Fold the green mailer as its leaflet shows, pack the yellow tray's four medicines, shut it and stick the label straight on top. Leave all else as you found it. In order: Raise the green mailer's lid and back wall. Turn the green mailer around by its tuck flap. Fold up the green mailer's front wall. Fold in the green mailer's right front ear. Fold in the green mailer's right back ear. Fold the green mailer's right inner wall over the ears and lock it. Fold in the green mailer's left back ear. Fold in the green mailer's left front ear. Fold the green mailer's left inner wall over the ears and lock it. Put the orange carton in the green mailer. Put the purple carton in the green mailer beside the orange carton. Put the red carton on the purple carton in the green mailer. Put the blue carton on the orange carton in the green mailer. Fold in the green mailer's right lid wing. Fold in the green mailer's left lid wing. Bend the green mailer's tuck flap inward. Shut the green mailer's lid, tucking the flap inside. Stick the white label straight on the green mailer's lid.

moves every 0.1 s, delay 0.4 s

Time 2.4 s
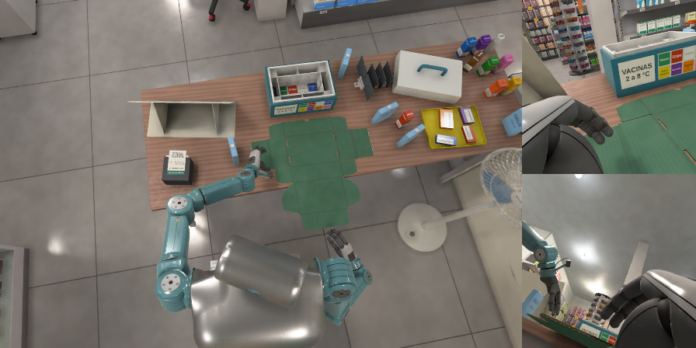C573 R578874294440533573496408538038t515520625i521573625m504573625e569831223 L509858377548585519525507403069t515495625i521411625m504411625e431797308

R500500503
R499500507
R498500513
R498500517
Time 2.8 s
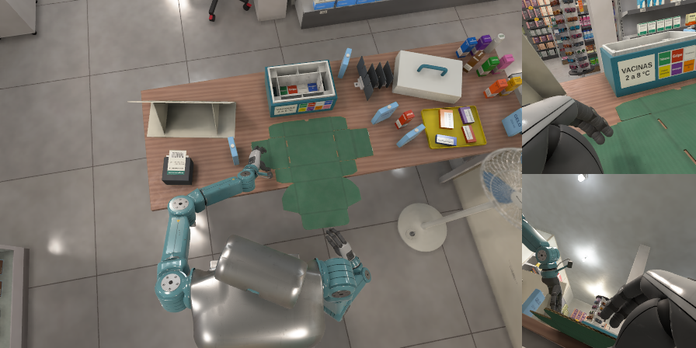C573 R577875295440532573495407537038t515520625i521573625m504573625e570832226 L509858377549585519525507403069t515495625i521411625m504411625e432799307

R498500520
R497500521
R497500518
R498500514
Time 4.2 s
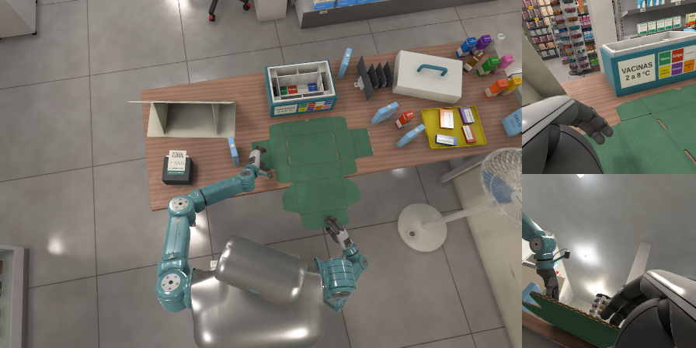C573 R576875308440533573495407537037t515521625i521573625m504573625e570834234 L509858377549585519525507403069t515495625i521411625m504411625e432799307

Rt500505500i500495500m500496500
Rt500504500i500495500m500496500
Rt500505500i500495500m500496500
Rt500505500i500495500m500496500
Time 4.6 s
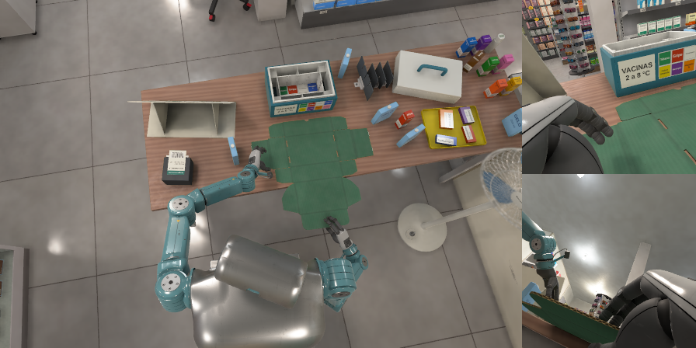C573 R576875308440533573495407537025t515527625i521567625m504569625e570834234 L509858377549585519525507403069t515495625i521411625m504411625e432799307

Rt500505500i500495500m500495500
Rt500505500i500495500m500495500
Rt500505500i500495500m500495500
Rt500505500i500494500m500495500
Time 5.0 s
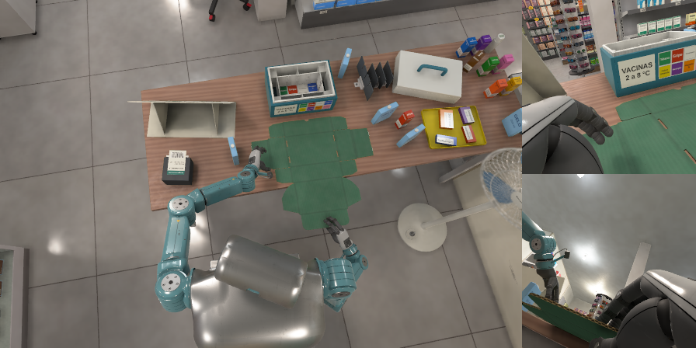C573 R576875308440533573495407537014t515533625i521561625m504564625e570834234 L509858377549585519525507403069t515495625i521411625m504411625e432799307

Rt500503499i500498499m500499499
Rt500507497i499496497m500498498
Rt501511496i499494497m500497498
Rt501510496
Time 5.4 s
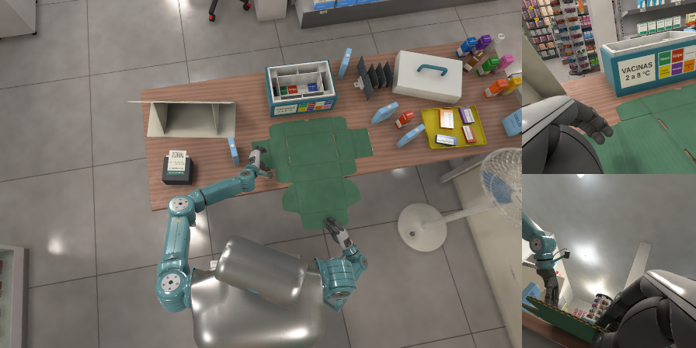C573 R576875308440533573495407537004t515538625i521555626m504559626e570834234 L509858377549585519525507403069t515495625i521411625m504411625e432799307

Ri500493498
Ri500493497m500496498
hold
hold
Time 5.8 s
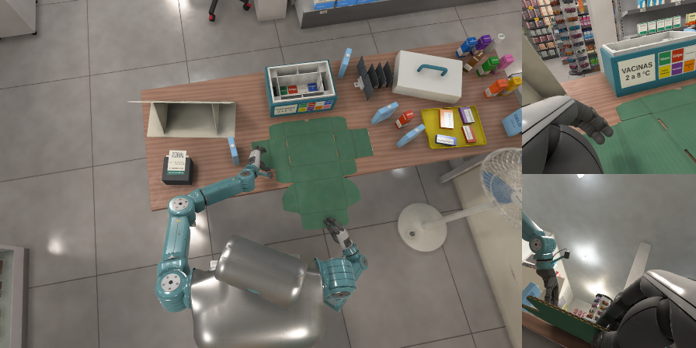C573 R576875308440532573495407537002t515540624i521555625m504559625e570834234 L509858377549585519525507403069t515495625i521411625m504411625e432799307

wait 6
R500500496
R501500491
R502500487
R502500485
R502500483
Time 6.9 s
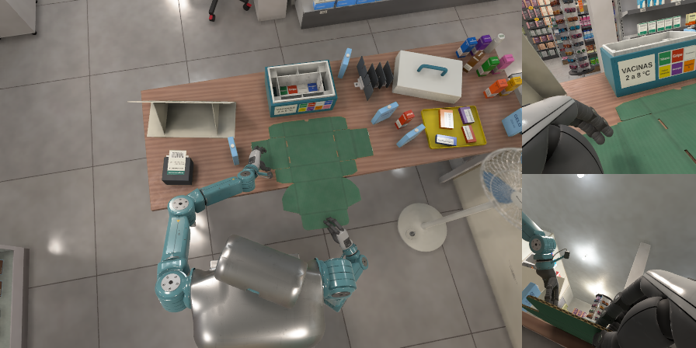C573 R576875308440532573495407537001t515540624i521554625m504558625e570834234 L509858377549585519525507403069t515495625i521411625m504411625e432799307

R502500483
R502500486
R502500490
R501500495
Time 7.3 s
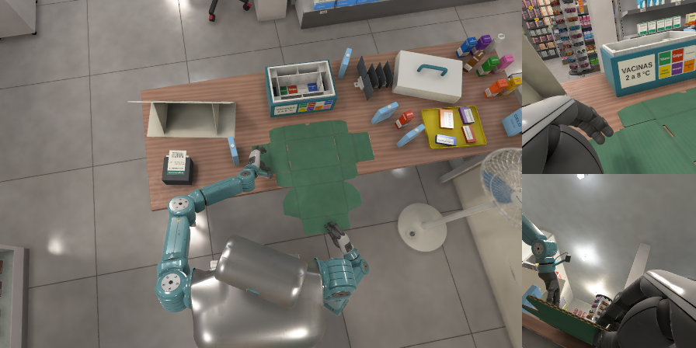C573 R576875302440533573495407537001t515540624i521554625m504558625e570834231 L509858377549585519525507403069t515495625i521411625m504411625e432799307

hold
R500501500500500500500
hold
hold
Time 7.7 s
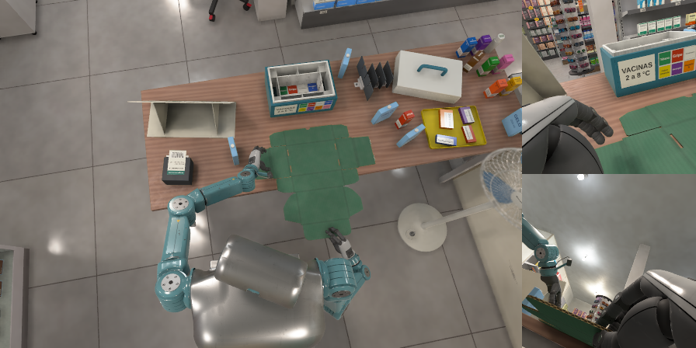C573 R577875297440533573495407537001t515540624i521554625m504558625e570833228 L509858377549585519525507403069t515495625i521411625m504411625e432799307

Rt501507498i499495498m500497499
Rt500502500i500498500m500499500
Rt500499500i500501500m500501500
Rt500499500i500501500m500502500
Rt500498500i500502500m500502500
Rt500498500i500503500m500503500
Rt500494500i500507500m500506500
Rt500488500i500512500m500511500
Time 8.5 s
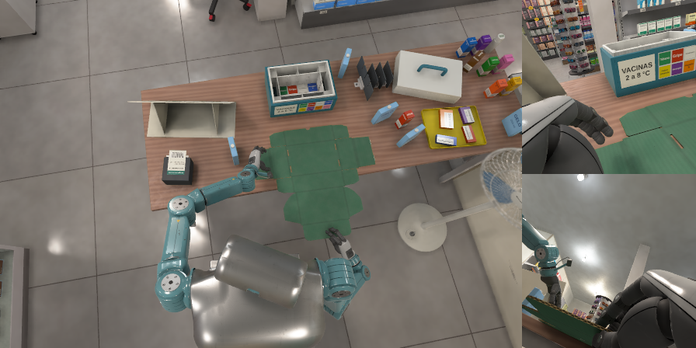C573 R577875297440532573495407537003t515539624i521555625m504559625e570833228 L509858377549585519525507403069t515495625i521411625m504411625e432799307

Rt500483500i500516500m500515500
Rt500481500i500518500m500517500
Rt500483500i500517500m500515500
Rm500508500
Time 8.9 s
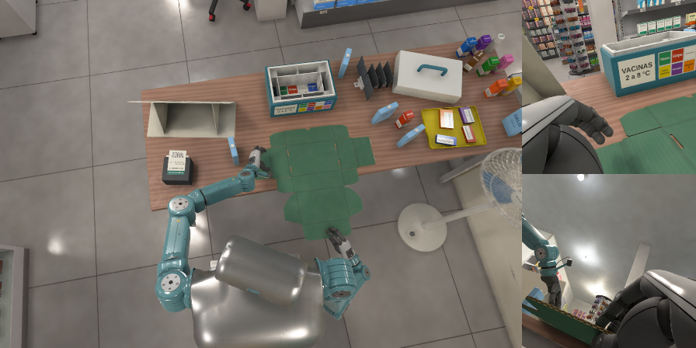C573 R577875297440533573495407537009t515536624i521558625m504562625e570833228 L509858377549585519525507403069t515495625i521411625m504411625e432799307

Rt500494500
hold
hold
hold
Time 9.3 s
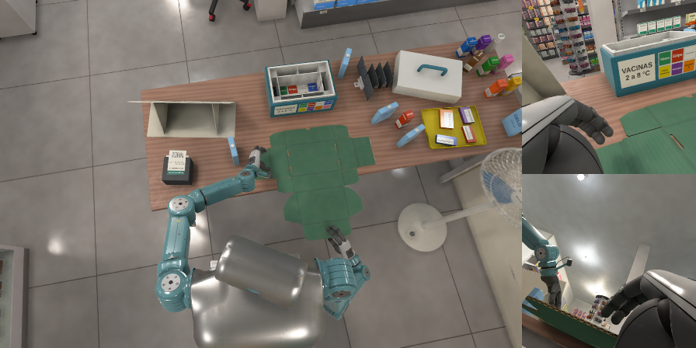C573 R577875297440533573495407537050t515516624i521579625m504581625e570833228 L509858377549585519525507403069t515495625i521411625m504411625e432799307

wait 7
R500499502496500500500 L500505500
R499498504492500499500 L500511499
R499498505487500498500e496494481 L499517498
R499497507484500498500 L499520498
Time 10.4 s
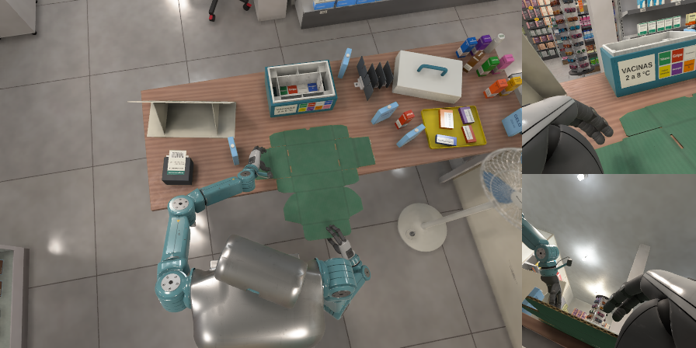C573 R577875297440533573495407537060t515510624i521584625m504584625e570833228 L509858377549585519525507403069t515495625i521411625m504411625e432799307

R500496508483500498500 L499518499
R500497508483500497500e504491480 L500512500
R500497508483500497500e513488479 L500508500
R499497508483500498500e519486480 L500507499
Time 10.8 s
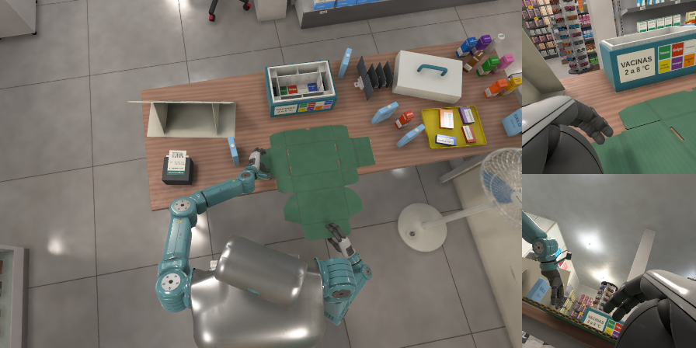C573 R577875298441544568494414550060t515510624i521584625m504584625e568831224 L508864377549585519525507403069t515495625i521411625m504411625e433801306

R499497509483500498500e524484483 L500506500
R499498509484500497500e528483487 L500507500
R499498508486501498500e524486492 L500508500
R499498506490501499500t501501500 L500509499t498500499
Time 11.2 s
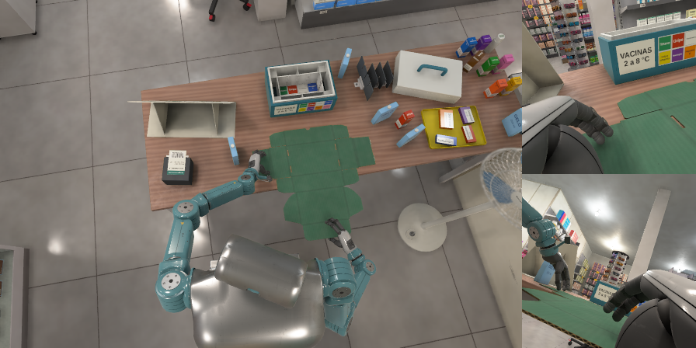C573 R577874302442562554491430570060t515510624i521584625m504584625e570827215 L509869376549585519525507403069t515495625i521411625m504411625e435804305

R499499504495500499500 Lt497500499
L501509499500499500500
Rt502504500 Lt496501500m499500501
Lt495501500m498500501
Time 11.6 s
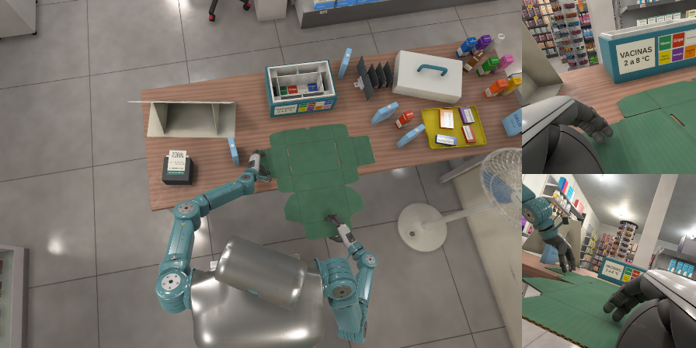C573 R577873304445574539489447584062t514507624i521584625m504584625e581821209 L508869377550585519525507403069t517495625i521411625m505411625e436804304

Rm501500500
Rt502504501 L500510499
L500512499t495500500
Rt501504501m500499501 L500513499
Rt501505500 L500514499t494500500
hold
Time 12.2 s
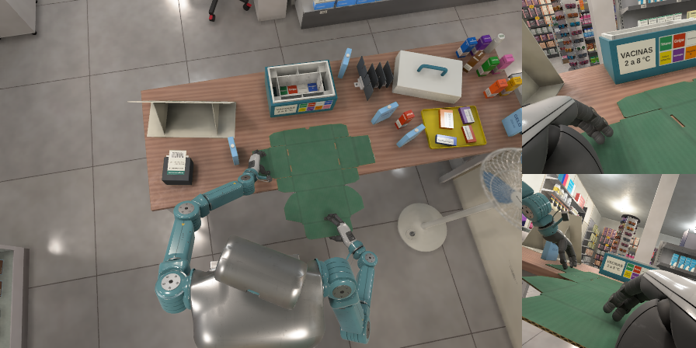C573 R577873304445575537489450586062t515508624i521584625m504585625e583820209 L508869377550584520525508404070t517496624i521411625m504411625e436804304

Rt501504500i500498500m499499500 Lt493500501
Rt501507500i499495500m500497499 Lm498499502
Rt500506500
R499499503t500503500i500498500m500499499
R500490504499500500500t501501500i500501500 Lt495502500m499499501
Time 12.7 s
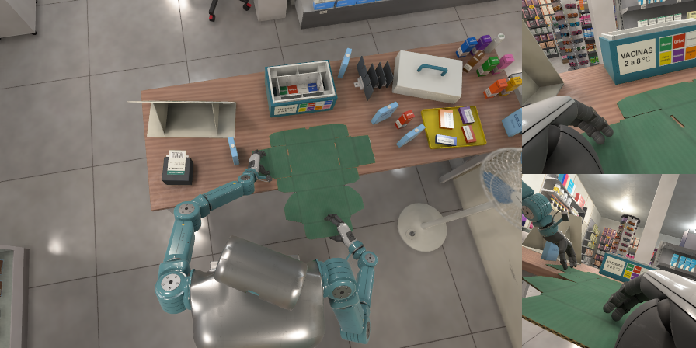C573 R577873304445575537489450586060t515509624i521584625m505585626e583820209 L508869377550584520525507404070t517496624i521411625m504411625e436804304

R500478504498500500500i500502500 Lt498496500i500504501m500502500
R500464505498499500500t501500500i500504500m500501500 Lt499489500i500509501m500504500
R500455507498499500500 L501515498t499480499i500513500m500506499
R500452510497499500500e528476493 L501515498
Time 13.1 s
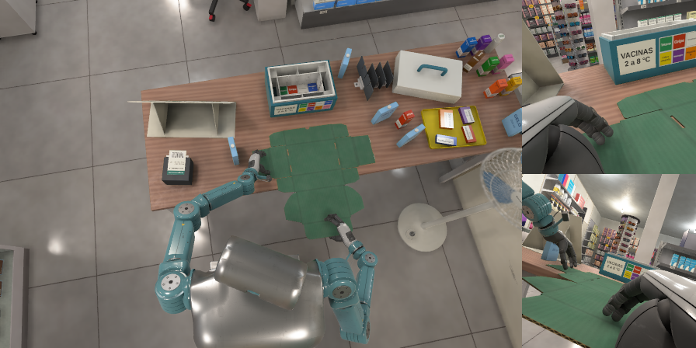C573 R576873304445575537489450586056t514510624i521580625m505584625e583820209 L508869377550584520525507404070t516496625i521411625m504412625e436804304

R500452513497500500500t501500501e532475497 Lt497485499i500502500m499505501
R499453517497500500500 Lt496495499i500495500m499504501
R498454520497500500500 Lt495501499i500493500m499502501
R497456524497500500500t500502500 Lt495504500i500493500
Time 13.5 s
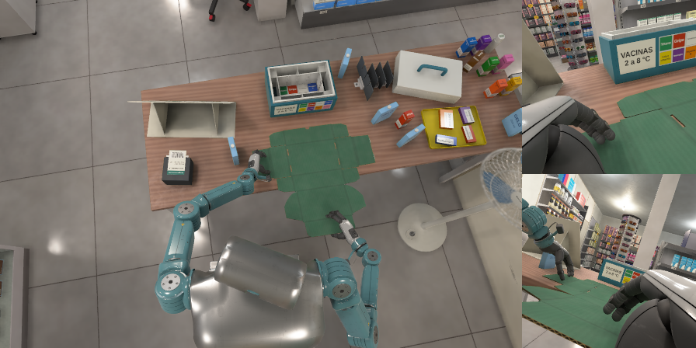C573 R576859305445576534488452587060t515509624i521583625m504584625e589813205 L508869377550584519525507403063t519494625i521420626m505411625e436804304

R496458527497500500500 L500514498t495505500i500495500m498501501
R496461531497500500500 Lt494506500i500496500e506500499
R495463534497500500500 Lt494507501
R495465537497501500500 Li500498500m498500502
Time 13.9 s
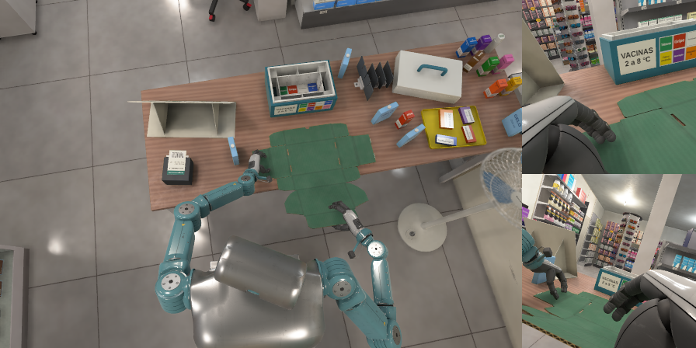C573 R576839311445578530487456589061t515508625i521584625m504584625e604803206 L508870377550584521526509404055t521485624i521419626m506411624e436805304

R495467539497501500500 Lt494508500
R494471541497500500500e524475551 L501515497
R494474544497500500500e521468554 Li500499500
R494477546497501500500 L501515497m499498501
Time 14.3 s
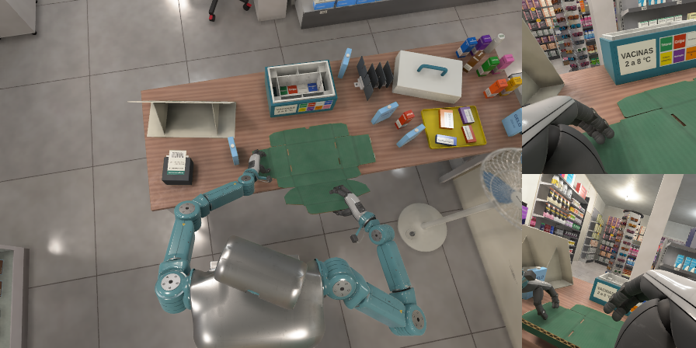C573 R574822323446580527486460591060t515509625i521584625m504584625e620793219 L508870377550584521526509404058t521486624i521414626m506412624e436804304

R494480547497501500500t500502500 Lt494508500
R494485548497500500500
R493488550497500500500t500502499 L501516497
R494492551497501499500e486447557
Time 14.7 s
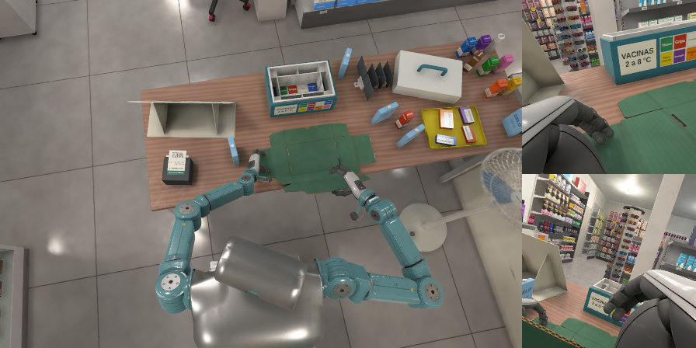C573 R571809340446581523486464592060t515509625i521584625m504584625e631782241 L508870377550584521526509404059t521486624i521413626m506413624e436804304

R494496551497501499500 Li500499500
R493500551497500499500 Lm498498502
R493503552497500499500t501502500
R493507552497500500500 L501516497
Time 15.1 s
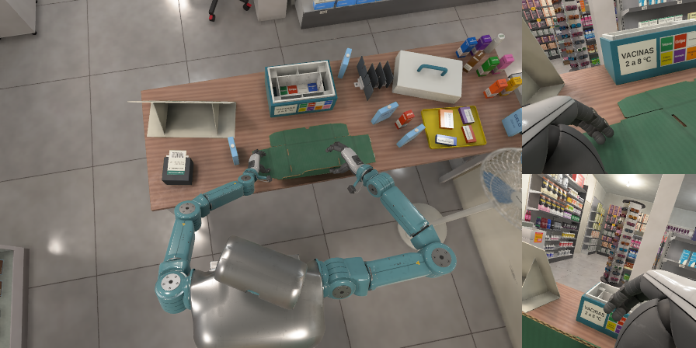C573 R569801359446582519486469594060t515509624i521584625m504584625e632759265 L508870377550584521526509404059t521487624i521412626m506413624e436804304

R493510550497501500500t501502501e472506542
R495511541498501500500e473500534
R496508531e476495527
R499505518
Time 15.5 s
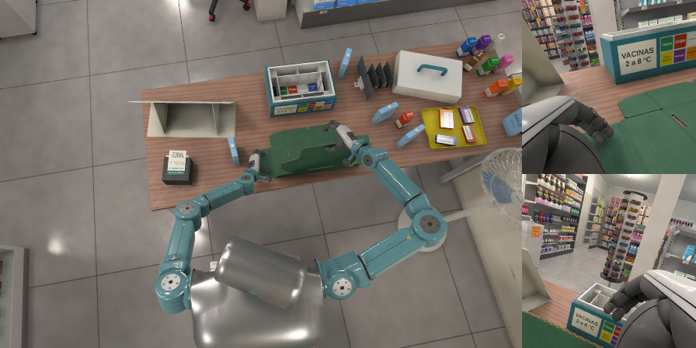C573 R566800380448584515486474595060t515509624i521584625m504584625e623750287 L508870377550584521526509404060t521487624i521411626m506413623e436804304

hold
R501502503
hold
R500501502499500500500
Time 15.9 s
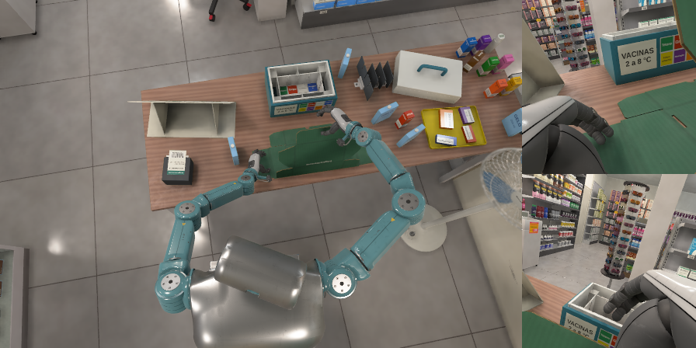C573 R563804396447584512486477596059t515510625i521584625m504584625e612751302 L508870377550584521526509404060t521487624i521411626m506413624e436804304

hold
hold
R501502502
hold
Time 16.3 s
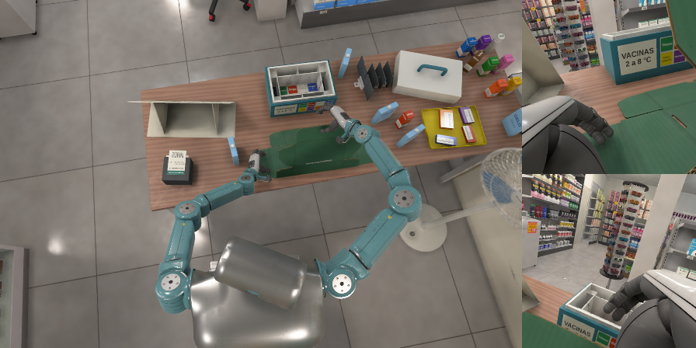C573 R563804398448584513486477596059t515510625i521584625m504584625e611751303 L508870377550584521526509404060t521487624i521411626m506413624e436804304

hold
hold
hold
Rt500501499
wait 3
Rt500501500
hold
Rt500501501
hold
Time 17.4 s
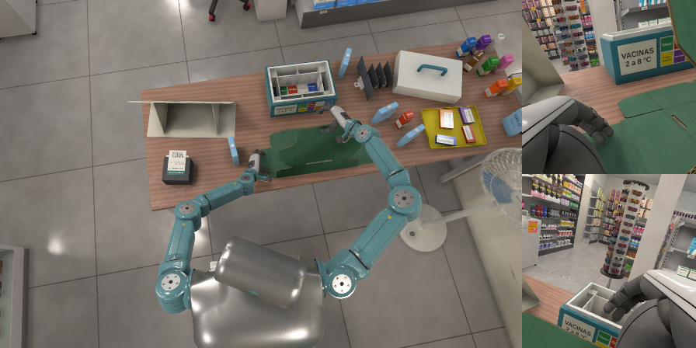C573 R563804398448584512486477596060t515509624i521584625m504584625e611751303 L508870377550584521526509404060t521487624i521411626m506413624e436804304

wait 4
R502500492501500500500
R504497480
R507494467502500500500
R508493459503500500500
R508494454503500501500t499500500
R507497454502500501500
